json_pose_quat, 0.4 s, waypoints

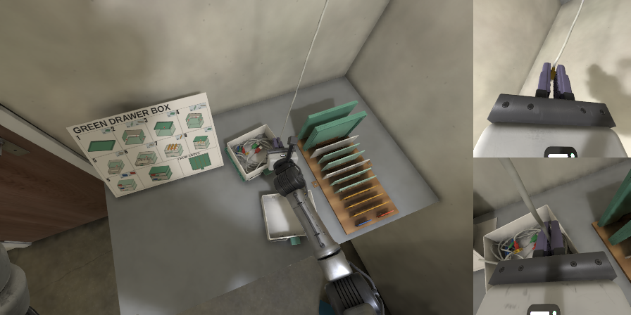R 611 -11 109, 87 38 -31, 40 -92 0, 3. L 613 -10 843, 54 -32 -78, 16 95 -28, 10. Base. Head 17 66. Camera 217 18 803, 39 12 -91, 30 -95 0
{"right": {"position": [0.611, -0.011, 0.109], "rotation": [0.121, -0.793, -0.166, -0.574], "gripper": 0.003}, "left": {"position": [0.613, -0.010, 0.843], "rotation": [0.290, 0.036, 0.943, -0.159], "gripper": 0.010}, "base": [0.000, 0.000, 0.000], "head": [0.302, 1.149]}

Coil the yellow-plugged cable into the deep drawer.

{"right": {"position": [0.614, -0.014, 0.101], "rotation": [0.121, -0.794, -0.166, -0.572], "gripper": 0.025}, "left": {"position": [0.615, -0.013, 0.835], "rotation": [0.275, 0.032, 0.949, -0.153], "gripper": 0.000}}
